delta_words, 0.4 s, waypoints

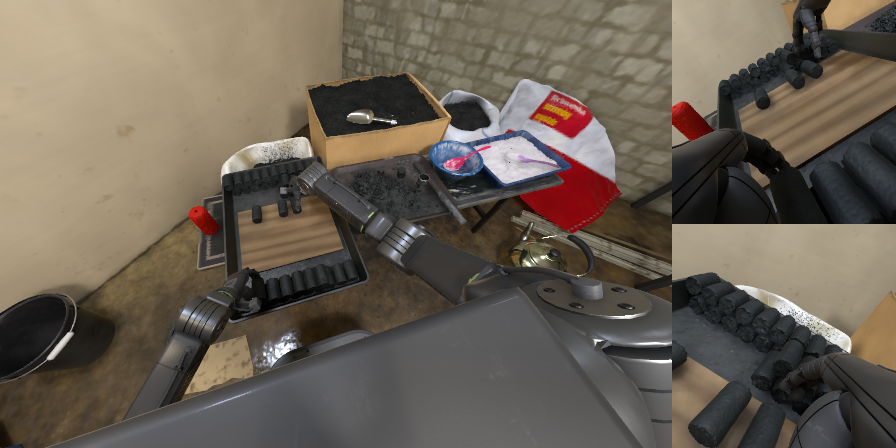R -141 601 501, -25 97 -9, -30 1 95, 75, tips 12 -4 104, 20 83 105, 6 83 105, -8 33 55, -18 33 50. L -216 608 188, 24 97 8, 30 0 -95, 58, tips 13 -3 105, 20 -74 105, 6 -74 105, -8 -34 48, -18 -34 43. Base. Camera 682, 0 84 55, 100 0 0

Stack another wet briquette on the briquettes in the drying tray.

R left 4 down 20 away 13 tipaway 1 close 1t500501500i500500500m500500500r500500500l501500499 L right 3 down 13 near 6 tipaway 0 close 15t501492500i500504500m500505499r500501501l500500500 B500500500
